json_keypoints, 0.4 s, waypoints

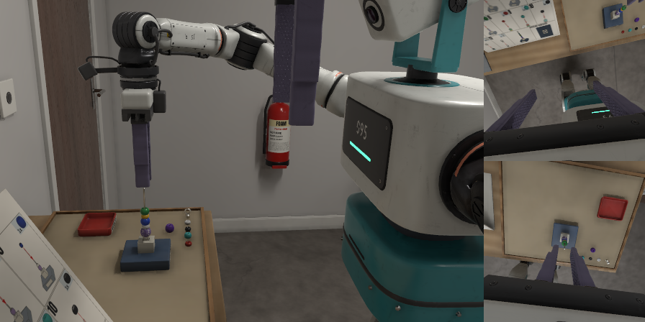R 497 -150 181, 0 0 -100, 7 -100 0, 27. L 278 126 370, 0 0 -100, 0 -100 0, 128. Base. Camera 361 628 453, -5 -95 -29, -100 5 2
{"right": {"points": [497.8, -149.8, 301.4, 495.7, -126.4, 181.4, 499.1, -173.1, 181.4]}, "left": {"points": [277.6, 126.5, 490.4, 277.6, 52.4, 370.4, 277.6, 200.4, 370.3]}, "base": [0.0, 0.0, 0.000]}

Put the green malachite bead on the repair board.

{"right": {"points": [498.0, -150.7, 241.8, 496.7, -127.4, 121.8, 500.1, -174.2, 121.8]}, "left": {"points": [277.6, 126.5, 490.4, 277.5, 52.3, 370.5, 277.5, 200.3, 370.3]}, "base": [-0.2, 0.0, 0.000]}
